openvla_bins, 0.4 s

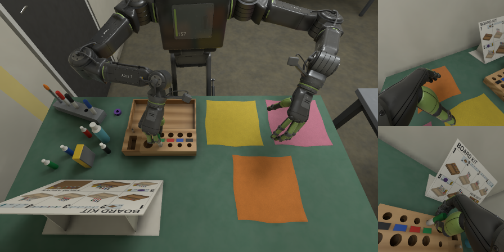R -120 42 721, -2 54 84, -34 79 -51, 9, tips 15 35 124, 24 60 125, 6 59 125, -10 43 56, -22 42 51. L 291 -14 649, -44 43 79, 8 -85 51, 96, tips 15 12 123, 21 -106 124, 4 -106 125, -13 -107 122, -28 -104 102. Base. Camera 760, -2 -51 -86

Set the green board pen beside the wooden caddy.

128 128 128 128 128 128 52 128 114 131 129 139 130 128 137 130 128 128 128 128 128 128 128 128 128 128 128 128 255 128 128 128 128 128 128 128 128 128 128 128 128 128 128 128 128 128 128
